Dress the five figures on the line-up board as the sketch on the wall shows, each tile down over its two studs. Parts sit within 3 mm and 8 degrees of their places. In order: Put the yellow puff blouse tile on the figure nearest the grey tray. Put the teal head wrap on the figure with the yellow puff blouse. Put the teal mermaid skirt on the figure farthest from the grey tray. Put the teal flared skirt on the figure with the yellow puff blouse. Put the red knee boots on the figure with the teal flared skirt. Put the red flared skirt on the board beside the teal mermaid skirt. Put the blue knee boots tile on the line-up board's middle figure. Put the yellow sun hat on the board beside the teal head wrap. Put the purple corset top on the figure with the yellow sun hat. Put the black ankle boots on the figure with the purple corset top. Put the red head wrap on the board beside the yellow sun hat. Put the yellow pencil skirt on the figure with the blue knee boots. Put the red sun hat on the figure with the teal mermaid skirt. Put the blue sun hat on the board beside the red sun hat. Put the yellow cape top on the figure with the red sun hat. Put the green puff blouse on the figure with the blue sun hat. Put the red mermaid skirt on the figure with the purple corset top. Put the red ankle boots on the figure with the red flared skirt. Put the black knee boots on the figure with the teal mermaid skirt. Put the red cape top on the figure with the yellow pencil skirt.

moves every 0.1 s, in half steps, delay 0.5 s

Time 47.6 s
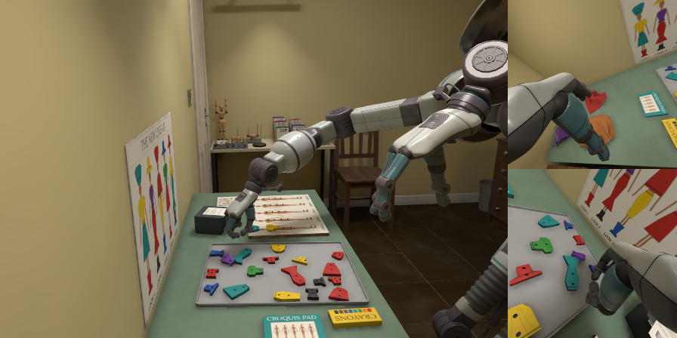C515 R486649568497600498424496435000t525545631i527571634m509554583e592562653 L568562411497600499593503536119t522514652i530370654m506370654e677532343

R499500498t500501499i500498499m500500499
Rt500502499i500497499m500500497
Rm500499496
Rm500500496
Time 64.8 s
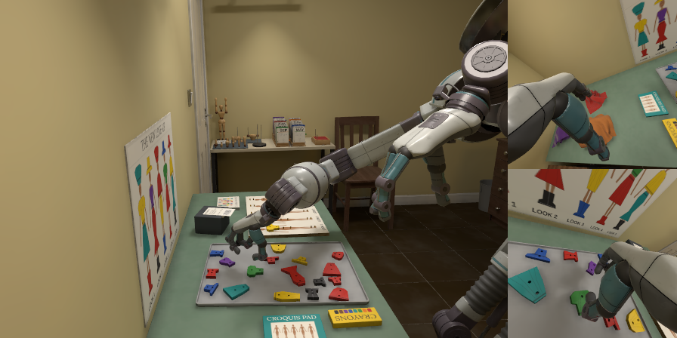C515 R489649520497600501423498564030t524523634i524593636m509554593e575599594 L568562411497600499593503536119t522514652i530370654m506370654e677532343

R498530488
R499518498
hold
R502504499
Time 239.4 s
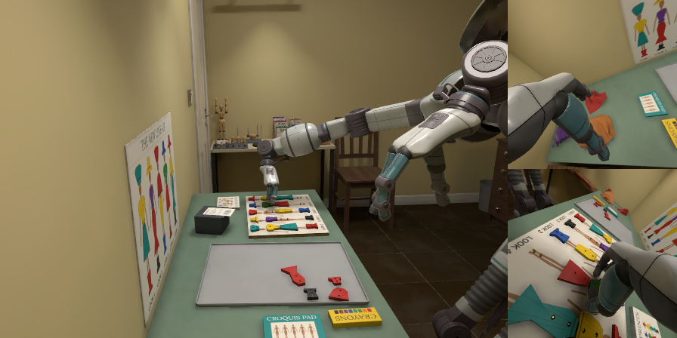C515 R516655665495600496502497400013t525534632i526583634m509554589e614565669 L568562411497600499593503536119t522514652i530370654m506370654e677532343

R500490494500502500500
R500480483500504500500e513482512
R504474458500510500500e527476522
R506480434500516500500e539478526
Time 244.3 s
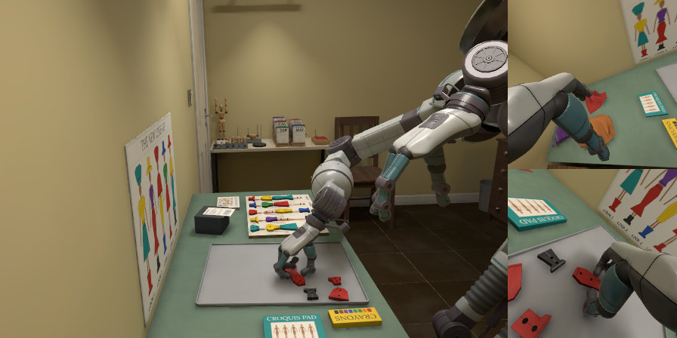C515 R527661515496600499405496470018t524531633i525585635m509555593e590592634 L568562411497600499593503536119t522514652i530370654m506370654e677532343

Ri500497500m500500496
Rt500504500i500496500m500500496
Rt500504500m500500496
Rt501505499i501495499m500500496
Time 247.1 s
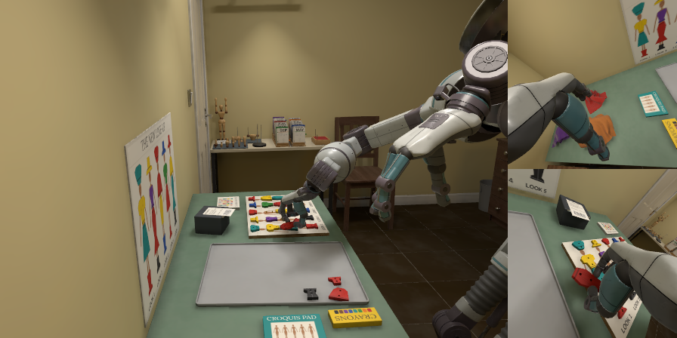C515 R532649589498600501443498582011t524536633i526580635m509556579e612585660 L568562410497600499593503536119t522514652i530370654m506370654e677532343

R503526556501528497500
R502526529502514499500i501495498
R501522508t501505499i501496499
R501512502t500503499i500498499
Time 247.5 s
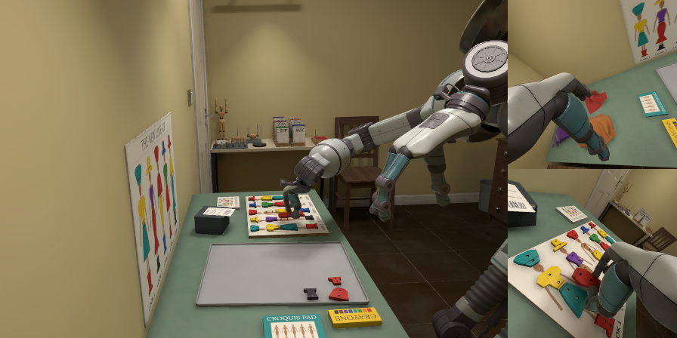C515 R534649612499600502481498598011t524536633i526580635m509556579e619583665 L568561411497600499593503536119t522514652i530370654m506370654e677533343

Rm500500502
Ri500498499m500499503
hold
Rm500499502
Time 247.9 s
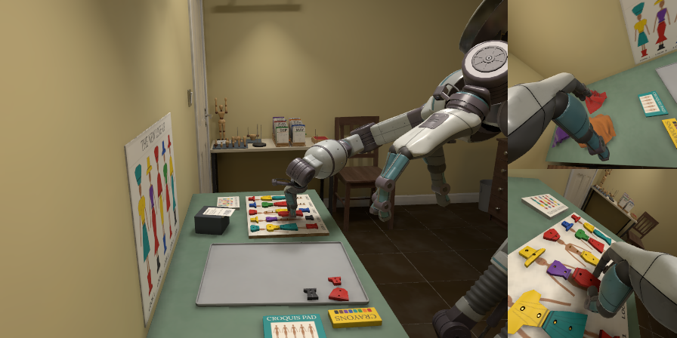C515 R535654622500600502498498600011t524536633i526580635m509556579e622583666 L568562411497600499593503536119t522514652i530370654m506370654e677532343

hold
hold
R497500497
R494500494500502500500
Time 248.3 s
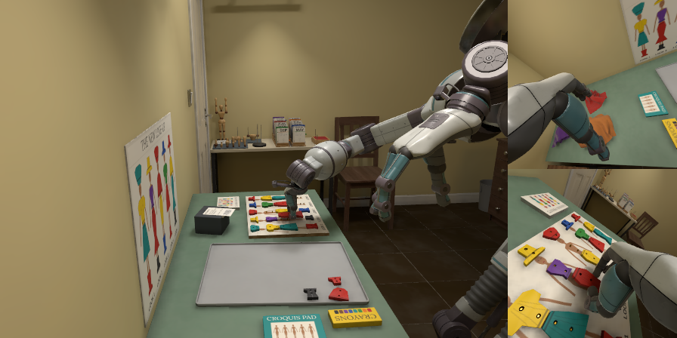C515 R535655623500600502498498600011t524536633i526580635m509555581e622584666 L568562411497600499593503536119t522514652i530370654m506370654e677532343

R495502493
R499504498
R500508500
R501508502
R500510500
R500510500
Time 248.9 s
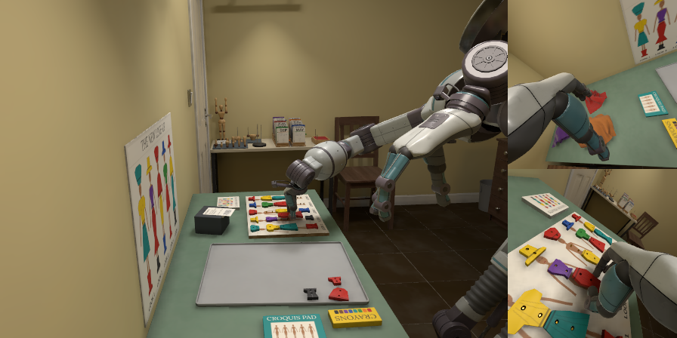C515 R534655622500600502499498600011t524536633i526581635m509554582e621584665 L568562411497600499593503536119t522514652i530370654m506370654e677532343

R499512498
R499510498
hold
R500504500
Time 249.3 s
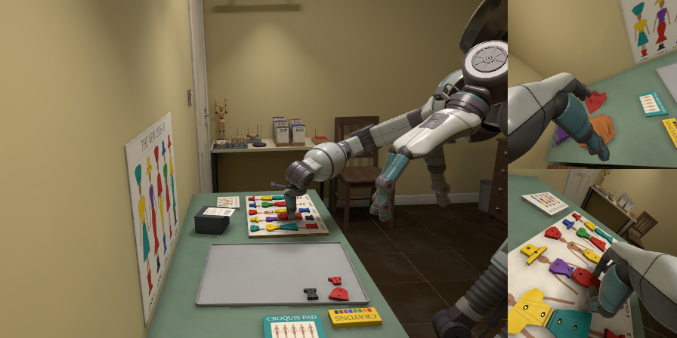C515 R534656622500600502499498600011t524536633i526581635m509554582e621585665 L568562411497600499593503536119t522514652i530370654m506370654e677532343

hold
hold
hold
Rt500502500
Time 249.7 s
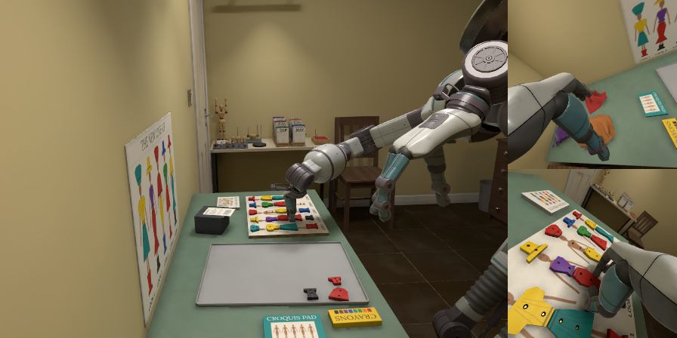C515 R534658622500600502499498600011t524536633i526581635m509554582e621586665 L568562411497600499593503536119t522514652i530370654m506370654e677532343

Rt500501500i500499500
Rt500499500i500501500
hold
Rt500499500i500501500
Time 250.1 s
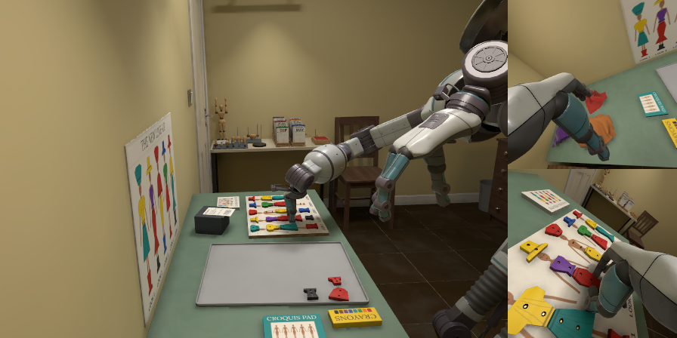C515 R534659622500600502499498600011t524536633i526581635m509554582e621586665 L568562411497600499593503536119t522514652i530370654m506370654e677532343

Rt500499500i500501500
Rt500497500i499503500
Rt500497500
Ri500502500
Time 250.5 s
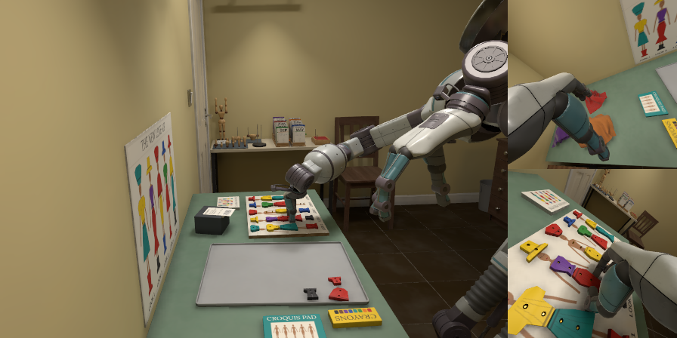C515 R534659622500600502499498600012t524536633i526581635m509554582e621586665 L568562411497600499593503536119t522514652i530370654m506370654e677532343

Rt500498500
R499498498
R499488498
R501476497500498500500t500501500i500498500m500500511
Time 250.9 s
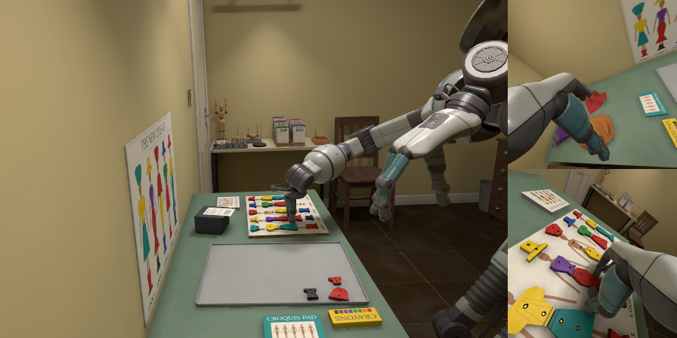C515 R534659622500600502499498600015t524533633i525584635m509554582e621586665 L568562411497600499593503536119t522514652i530370654m506370654e677532343

R503464490500488500500m500500510
R504460482500476500500t501503499i501496499m500500505
R507466466500460500500t500499500i500499500m500500502e509472518
R510478456500448500500t500501500i500498499m500500501e511470519
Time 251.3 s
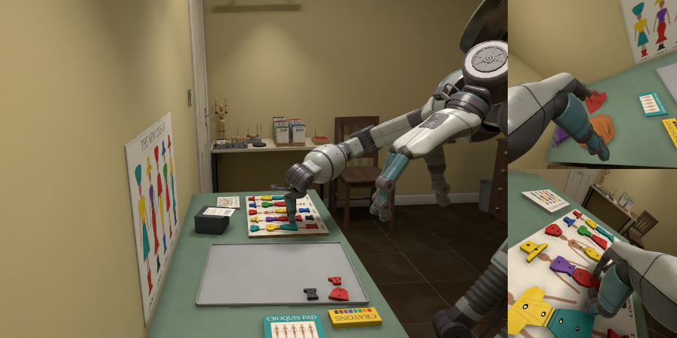C515 R534658622500600502499498600017t524532633i525585635m509554582e621586665 L568562411497600499593503536119t522514652i530370654m506370654e677532343

R511490447500440500500t500500501i500501501m500500502e518474521
R512494445500436500500e522478520
R512500445498434501500e524478519
R512502445498434501500
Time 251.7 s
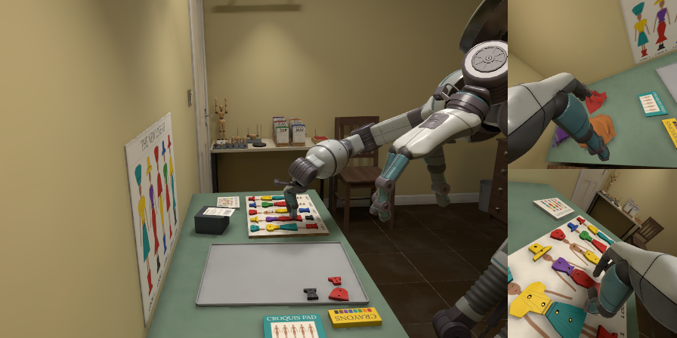C515 R534651618500600502483498599014t524533632i526582635m509554591e622582667 L568562411497600499593503536119t522514652i530370654m506370654e677532343

R512502445498434501500
R512500445498434501500
R512500445497436499500
R512502445497436499500e521474518
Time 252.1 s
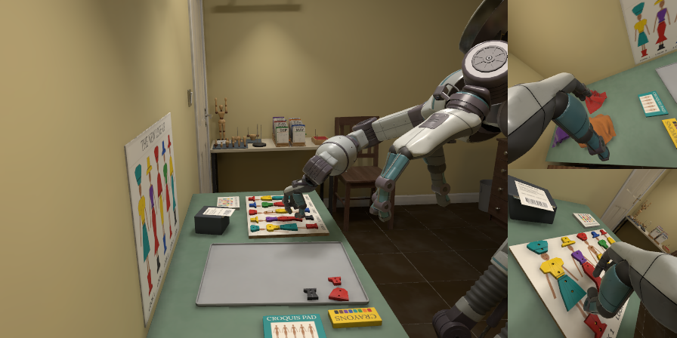C515 R536649608499600503448497585014t524533633i526583636m509554593e624578670 L568562411497600499593503536119t522514652i530370654m506370654e677532343

R512502445498434501500
R512502445496434501500
R512500445496434499500
R510500445496434499500
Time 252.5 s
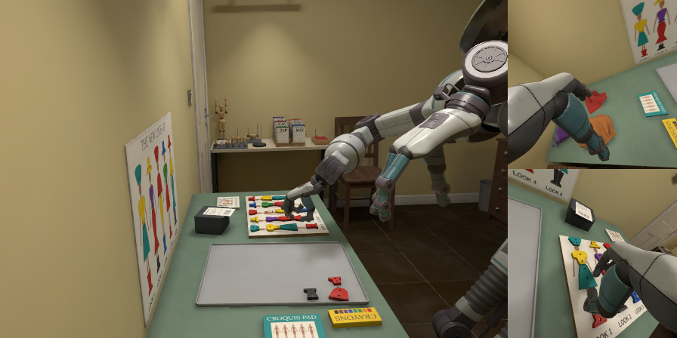C515 R539649597498600503416496554014t524533633i526583636m509554593e629574674 L568562411497600499593503536119t522514652i530370654m506370654e677533343

R510500445496434501500
R510502445498436501500e495482504
R510500445497436499500
R508500446497434499500
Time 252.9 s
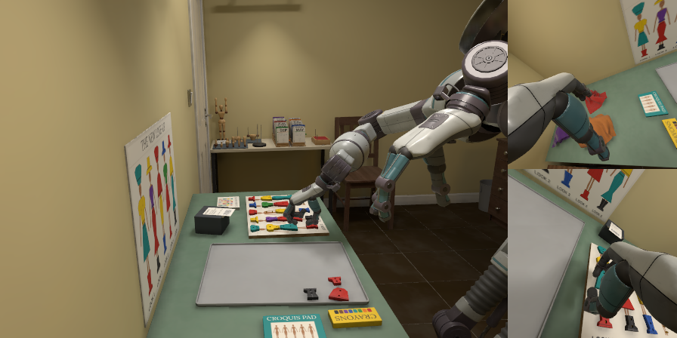C515 R541649586497600502401497512014t524533633i526583636m509554593e633570676 L568562411497600499593503536119t522514652i530370654m506370654e677532343

R508500446496434499500
R508500446497434499500
R508500444497434499500
R507500442497434497500e443486478
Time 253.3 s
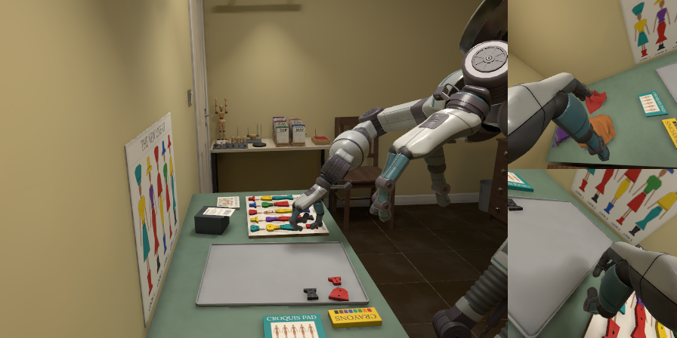C515 R544649575496600500406496467014t524533633i526583636m509554593e633568677 L568562411497600499593503536119t522514652i530370654m506370654e677532343

R510500443497436497500
R508498444499436498500
R510500443499434498500
R509500442499434498500
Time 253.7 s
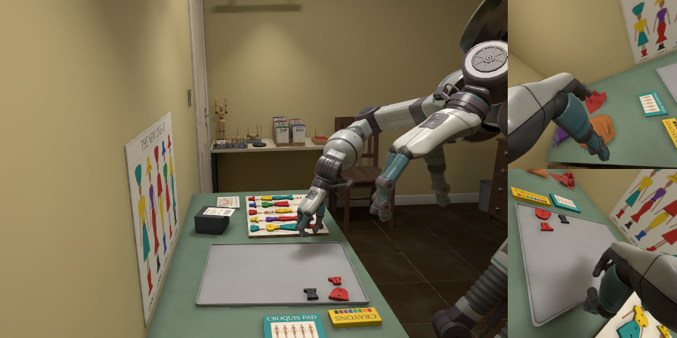C515 R546649562497600498434496425014t524533633i526583636m509554593e626565675 L568561411497600499593503536119t522514652i530370654m506370654e677532343

R509500442499434496500
R509500442499434498500e429520443
R509500442499434498500e427518437
R509500442501434497500e426518431
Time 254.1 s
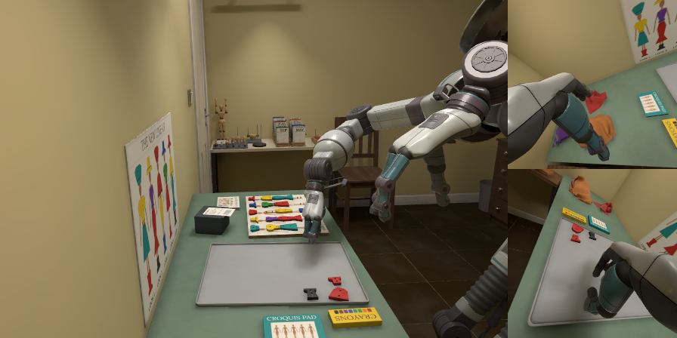C515 R548649553498600497467497406014t524533633i526583636m509554593e617564671 L568562411497600499593503536119t522514652i530370654m506370654e677533343

R510500443501434497500e426520424
R510500443501434497500e427518420
R511500443501436497500e429516415
R509498442502436499500e430512410
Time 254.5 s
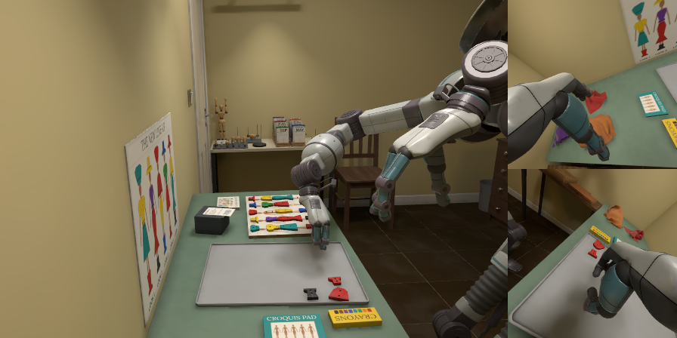C515 R550649541499600496513496401014t524533633i526583636m509554593e604568662 L568562411497600499593503536119t522514652i530370654m506370654e677533343

R509500442502436499500e432508405
R511502443502434499500e435506402
R511500443502434499500e440502398
R511500443502434499500e444500397
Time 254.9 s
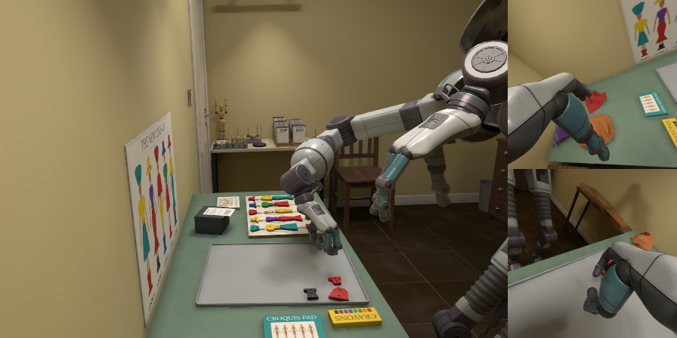C515 R553649528502600497560496420014t524533633i526583636m509554593e587572643 L568562411497600499593503536119t522514652i530370654m506370654e677533343

R511504441502436499500e449500393
R510508443501438502500e456500395
R507516449501442502500e465502402
R509524459503450501500e475506413
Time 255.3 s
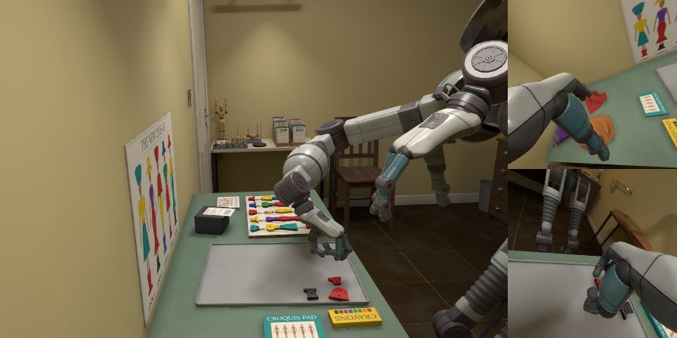C515 R555649519503600498586497449014t524533633i526583636m509554593e577573629 L568562411497600499593503536119t522514652i530370654m506370654e677533343

R507530472502468499500e487510439
R503530486501484502500
R501524497
R500512500
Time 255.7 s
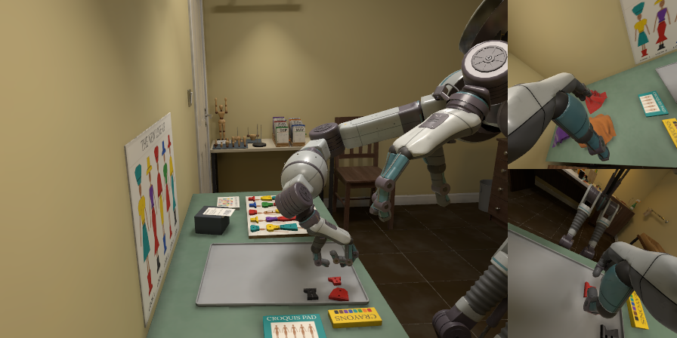C515 R557651506503600499600497496014t524533633i526583636m509554593e565574604 L568562410497600499593503536119t522514652i530370654m506370654e677532343

R498504501500500500500
hold
hold
hold
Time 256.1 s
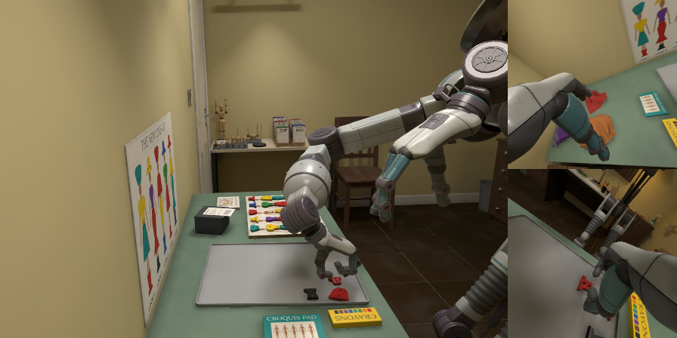C515 R558656502503600500599497512014t524533633i526583636m509554593e564575596 L568562410497600499593503536119t522514652i530370654m506370654e677532343

hold
R498506501
R497514503
R497518503
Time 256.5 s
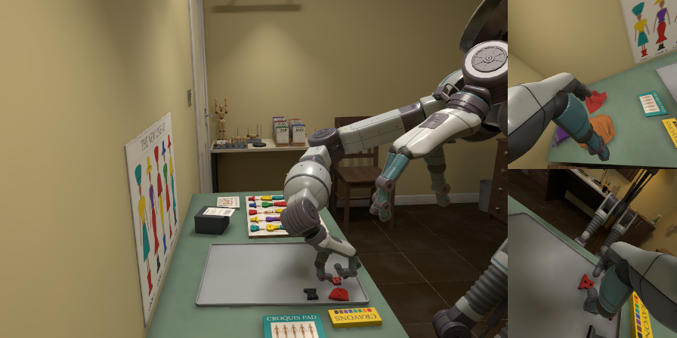C515 R558657502503600500599497512014t524533633i526583636m509554593e564576595 L568562410497600499593503536119t522514652i530370654m506370654e677532343

R498516501
R500514500
R500512500t500502500i500498500
R500510500i500498499m500500499
R500508500t500504499i500496499m500500497
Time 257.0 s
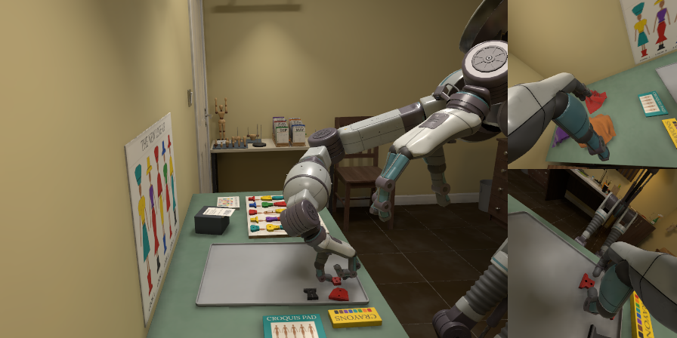C515 R557659503503600500599497512014t524533633i526583636m509554593e564577595 L568562411497600499593503536119t522514652i530370654m506370654e677532343

Rt500505498i500495498m500499496
Rt501505498i501495498m500500496
Rt501504499m500500496
R500504500i500497500m500500496
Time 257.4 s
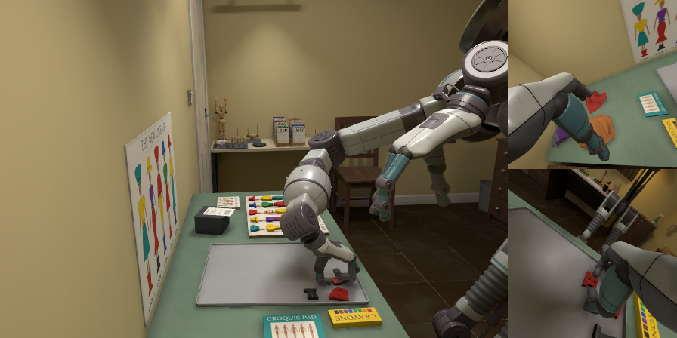C515 R557661503503600500599497512013t524534633i526582635m509554593e565578595 L568562411497600499593503536119t522514652i530370654m506370654e677532343

Rt500503500m500500496
Rt500503500i500496500m500500496
Rt500504499m500500496
Rt500505499i500496499m500500496
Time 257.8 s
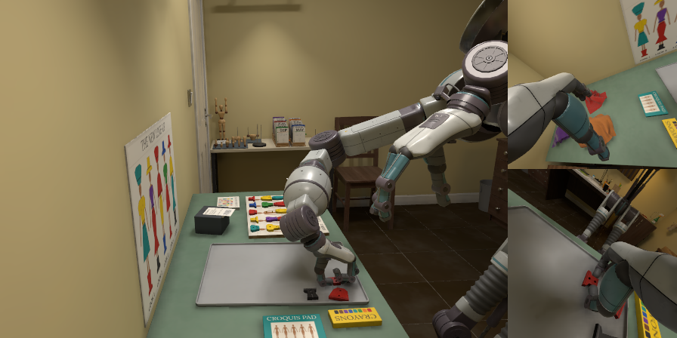C515 R557662503503600500599497512007t524538631i526578633m509554589e565579595 L568562411497600499593503536119t522514652i530370654m506370654e677532343

Ri501495499m500501497
R500502500
R500494500m500502498
R499480503500502500500
